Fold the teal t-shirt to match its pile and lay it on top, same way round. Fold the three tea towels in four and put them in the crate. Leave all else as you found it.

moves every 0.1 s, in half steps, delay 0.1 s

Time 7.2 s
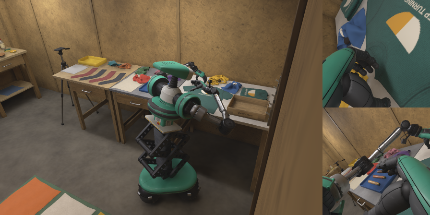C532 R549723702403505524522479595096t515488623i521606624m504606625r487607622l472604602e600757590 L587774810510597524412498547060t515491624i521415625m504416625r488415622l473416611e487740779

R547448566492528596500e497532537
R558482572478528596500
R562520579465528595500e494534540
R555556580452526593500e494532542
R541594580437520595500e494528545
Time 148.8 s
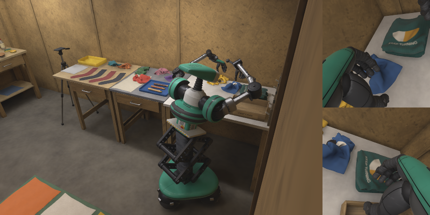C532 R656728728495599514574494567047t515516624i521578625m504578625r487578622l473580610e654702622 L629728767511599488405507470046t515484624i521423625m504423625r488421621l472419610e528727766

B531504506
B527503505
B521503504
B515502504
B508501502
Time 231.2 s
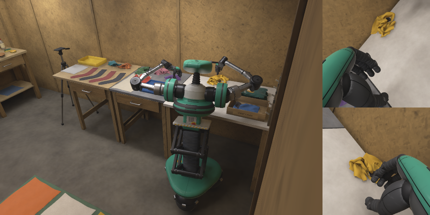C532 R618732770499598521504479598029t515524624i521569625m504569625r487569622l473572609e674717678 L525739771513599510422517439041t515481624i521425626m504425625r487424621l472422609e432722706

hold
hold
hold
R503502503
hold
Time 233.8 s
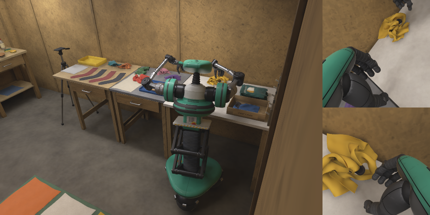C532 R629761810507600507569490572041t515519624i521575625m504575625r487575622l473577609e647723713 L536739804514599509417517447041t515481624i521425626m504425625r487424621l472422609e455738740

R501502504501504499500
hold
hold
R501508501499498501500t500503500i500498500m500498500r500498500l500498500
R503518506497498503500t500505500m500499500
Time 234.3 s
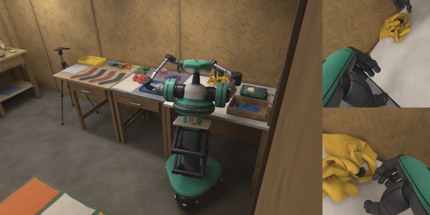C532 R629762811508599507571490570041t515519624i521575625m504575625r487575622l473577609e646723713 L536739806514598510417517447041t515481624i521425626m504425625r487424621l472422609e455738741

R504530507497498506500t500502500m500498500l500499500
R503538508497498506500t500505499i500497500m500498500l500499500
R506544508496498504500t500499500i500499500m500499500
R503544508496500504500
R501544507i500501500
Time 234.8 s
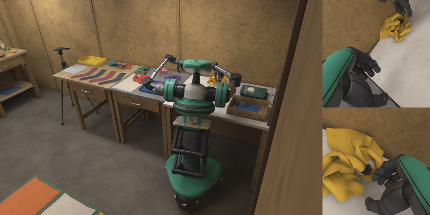C532 R630771813504600504570495571034t515523624i521572625m504572625r487574622l473575609e644728714 L537739806514598510417517447041t515481624i521425626m504425625r487424621l472422609e455738741

R501542507e493512504
R501544507500498500500
R501542507
R497536506
R499524504
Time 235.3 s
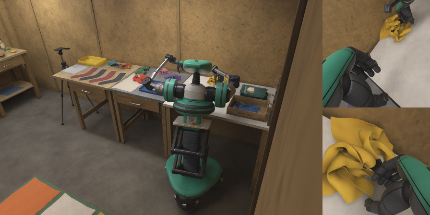C532 R630782815502600503570497572036t515521624i521572625m504573625r487574622l473575609e642732715 L536739806514598510417517447041t515481624i521425626m504425625r487424621l472422609e455738741

R499512501
hold
hold
hold
Rt500505500i500495500m500495500r500495500l500496500
R499498501
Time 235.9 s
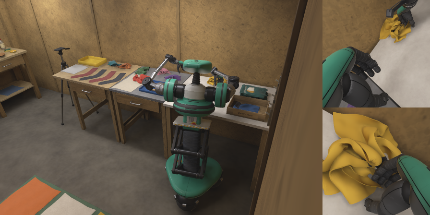C532 R630785815502600503570496572036t515521624i521572625m504573625r487573622l473575609e642733716 L536739806514598510417517447041t515481624i521425626m504425625r487424621l472422609e455738741

R497498503t500505500i500495500m500495500r500495500l500496500
R497498503t500504500i500495500m500495500r500495500l500495500
R497498503t500504500i500495500m500495500r500495500l500495500
R499498504t499504500i500495500m500495500r500495500l500495500
Rt499504500i500495500m500495500r500495500l500495500
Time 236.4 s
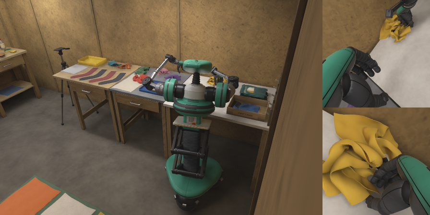C532 R629784816502600503570496572020t516529624i521564625m504564625r487565622l472568609e641733716 L536739806514598510417517447041t515481624i521425626m504425625r487424621l472422609e455738741

R499498501t500504500i500495500m500495500r500495500l500494500
R497498500t500505500i500495500m500495500r500495500l500494500
Rt500505500i500494500m500495500r500495500l500494500
R500498500t500505500i500494500m500495500r500495500l500494500
Rt500505500i500494500m500495500r500495500l500494500
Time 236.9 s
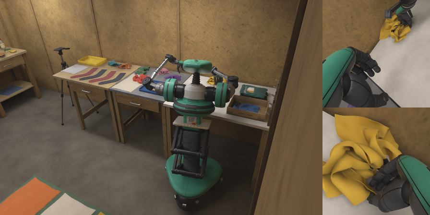C532 R629784817502600503570496572006t515535625i521557626m504557626r487558622l472559610e640733716 L536739806514598510417517447041t515481624i521425626m504425625r487424621l472422609e455738741

Rt500505500i500494500m500494500r500494500l500494500
Rt500505500i500494499m500494500r500494500l500494500
Rt500506500i500494499m500494500r500494500l501495500
Rt500508499m500495499r500495500
Rt501511497i499493498m500496498
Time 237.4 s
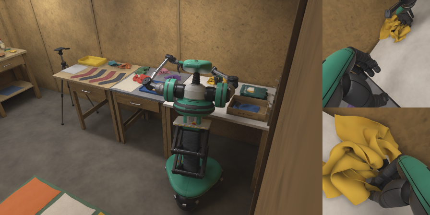C532 R629784817502600503570496572000t515538626i522552626m504551627r487549622l472550610e640733716 L536739806514598510417517447041t515481624i521425626m504425625r487424621l472422609e455738741

Rt502524491i498487495m500493496
R501498499t504535484i497481492m501490494
R503488494t504536482i497480491m501489494
R504478490
R508466483
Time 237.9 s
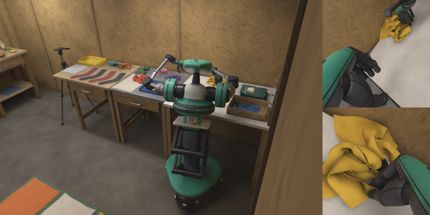C532 R629782816503600503570496572000t514540625i522550626m502549626r487547622l473549610e642732716 L536739806514598510417517447041t515481624i521425626m504425625r487424621l472422609e455738741

R513458476t505535483
R514456472
R514460469500498500500e534478480
R515462467500496500500
R515464465500494500500
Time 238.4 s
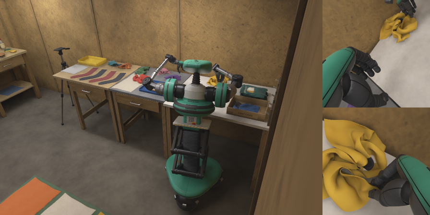C532 R633772809503600503569496573000t514540625i522551626m502549626r487547622l473549610e650727710 L536739806514598510417517447041t515481624i521425626m504425625r487424621l472422609e455738741

R515466462501492499500
R515468459501492499500
R515468459501490499500
R515468456501486499500
R515470453503484497500
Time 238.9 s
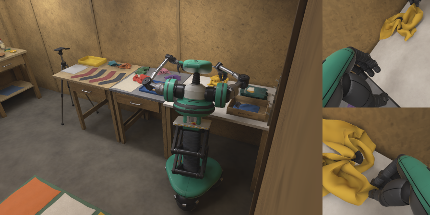C532 R637764799504600506562493578000t514540625i522551626m502549626r487547622l473549610e661725701 L536739806514598510417517447041t515481624i521425626m504425625r487424621l472422609e455738741

R515472450504482499500
R515474448504482499500e541490442
R517478446503480497500
R515480445503478497500
R515484445504478499500
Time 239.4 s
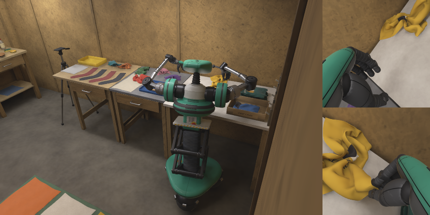C532 R641758786505599510548489587000t514540625i522551626m502548626r487547622l473549610e671724686 L536739806514598510417517447041t515481624i521425626m504425625r487424621l472422609e455738741

R514488452504482499500
R511492463503486497500
R506494480501492499500
Rt506533484
hold
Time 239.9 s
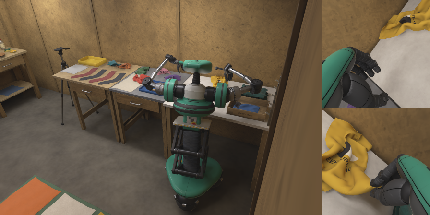C532 R643756778505599513538486591000t512544624i522550626m503546625r487547622l473549610e676724676 L536739805514598510417517447041t515481624i521425626m504425625r487424621l472422609e455738741

hold
Ri496480491
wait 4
R500500500500498500500 L518500496497498500500i500501500l500501500
R500500500500494500500 L538502490
R501500499500492500500 L562508486499498501500
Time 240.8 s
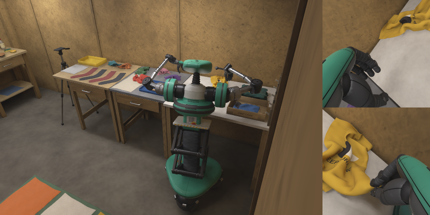C532 R643756778505599513538486592000t512545624i523550626m502547625r487547622l473549610e676725676 L539739805514599509417517446041t515481624i521425626m504425625r487424621l472423609e457739742

R501498499501490501500 L578512481497496503500
R501498499500490503500 L586516479496494501500e547500530
R500498500500490503500 L586518479496494501500e547500527
R500500500501488504500 L583520481497494500500
R500500500503488503500 L582524483497494500500
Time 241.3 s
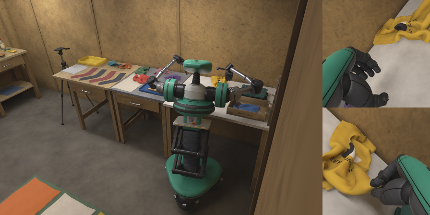C532 R643756778502599513530487595000t512545624i523550626m502547625r487547622l473549610e677725674 L559743800512599506419514443041t515481624i521426626m504425625r487424621l472423609e469739749

R501500499501488504500 L579528483497494503500
R501498499501488504500 L578530484497494503500
R503498500501488504500 L576532483496494501500
R503498500501488504500 L575534484497492500500
R501498499501488504500 L574536486499492501500
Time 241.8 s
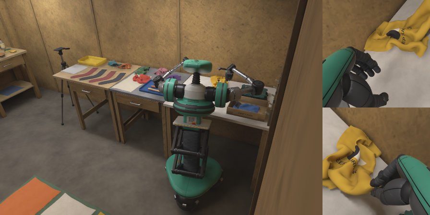C532 R643756778497599514520486597000t512545624i523550625m502547625r487547622l473549610e677726671 L579751796511599503422510438041t515481624i521426626m504425625r487424621l472423609e484742754

R501498499503488506500 L574536486497494503500e555504510
R501500499501488507500 L571536486496494501500e557502508
R500500500500488506500 L569538487497492500500
R500500500500486506500 L572542487497492503500
R500498500501484507500 L575544487497492503500
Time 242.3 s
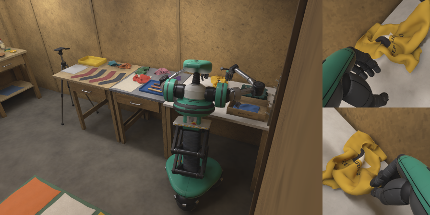C532 R643757778491599514510487599000t512545624i523549625m502547625r487547622l473549610e678727669 L597761793509600500426507433041t515481624i521426626m504425625r487424621l472423609e499743756

R504498499501484510500 L574550488497490503500
R503498500501486510500 L566558490497490503500
R503500500501490507500 L545564491
L525568494500496500500
R499498499500498503500 L508562497
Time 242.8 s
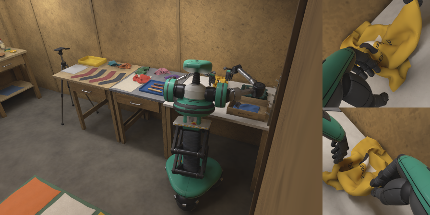C532 R644757778483598514499486599000t512546624i522549625m502547625r487547622l473549610e678728668 L613775791506600498431503428041t515481624i521426626m504425625r487424621l472423609e512748754

L503548497e497516497
Re500492500 L500526500
L500510500
hold
hold
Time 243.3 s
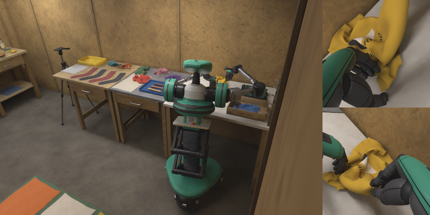C532 R644756778482597513498486599000t512546624i522549625m502547625r487547622l473549610e678727668 L614783791506600498431503427041t515481624i521426626m504425625r487424621l472423609e511750754

Li500499500
hold
Li500499499
hold
L500500500
L500504500
L500506500i500500501
L499506499
L499506499
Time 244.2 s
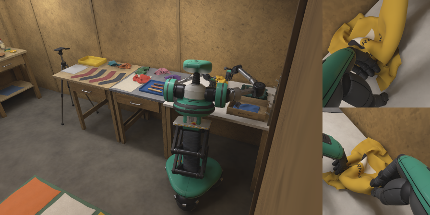C532 R644756778482597513499486599000t512546624i522549625m502547625r487547622l473549610e678727668 L614784791506600498431503427041t515481624i521425625m504425625r487424621l472423609e511751753

Lm500501500
hold
L500504500
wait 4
L501504499500498500500t500495500i500506500m500505500r500505500l500505500
L500504497500494500500
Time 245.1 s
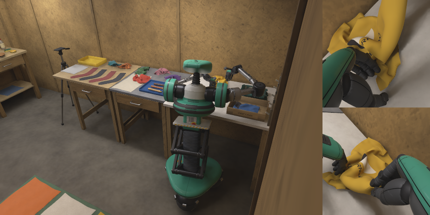C532 R643756778482597513499486599000t512546624i522549625m502547625r487547622l473549610e678727668 L614785791507600499432504427039t515481624i521427626m504426625r487426621l472424609e511751753

L501504496500492500500t500495500i500506500m500505500r500505500l501505500
L501504496501490499500t500495500i500506500m500505500r500505500l501505500
L501502496501490499500t500496500i500506500m500505500r500505500l500505500
L501502496500490500500t500495500i500506500m500504500r500505500l500505500
L504502496499490501500t500495500i500506500m500504501r500505500l500505500
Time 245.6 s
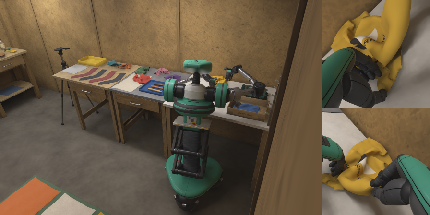C532 R643756778482597513499486599000t512546624i522549625m502547625r487547622l473549610e678727668 L614785790508600500438505422023t515473625i521437626m504434625r487434621l472432609e512752753

L504502496500490500500t500495500i500506500m500504501r500505500l500505500
L503504497500492500500t500495500i500506500m500504501r500505500l500505500
L500506497t500495500i500507500m500505500r500505500l500505500
Lt500495500i500507500m500505500r500505500l500505500
Lt500494500i500507499m500505500r500505500l500505500
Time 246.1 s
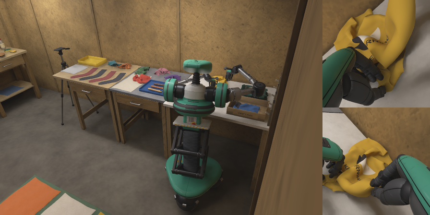C532 R643756778482597513499486599000t512546624i522549625m502547625r487547622l473549610e678727668 L615785790508600501442506419010t515468625i521445626m504440626r487442621l472440609e513752753

L500508500t500493499i500508498m500506500r500505500l500506500
Lt500492499m500506500r500505500l500506500
Lt500495499i500502500m500501500r500506500l500506500
L499508499t501483495i499507498m500503498r500506500l501505500
Lt502472489i498513494m500507496r500505500l501504500
